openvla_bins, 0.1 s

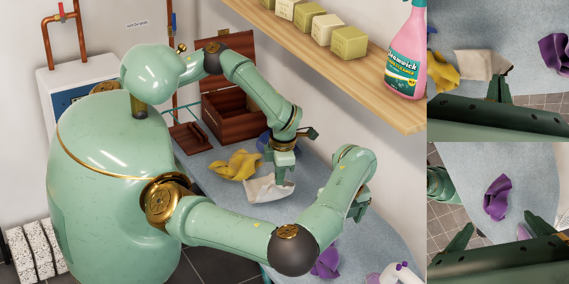R 284 190 1434, -6 69 72, 95 -19 26, 110. L 177 100 1635, 0 78 63, 11 63 -77, 2. Base. Camera 2016, -1 -82 -58

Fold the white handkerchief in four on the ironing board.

128 128 128 128 128 128 255 126 119 128 131 135 132 7 128 128 128
